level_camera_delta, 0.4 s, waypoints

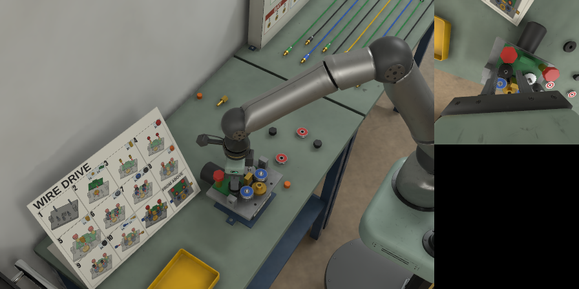R 38 1106 778, 0 100 0, 10 0 100, 41. Base. Camera 1249, -1 78 63, 100 1 0

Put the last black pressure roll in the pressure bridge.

R498470579500521500512 B500500500
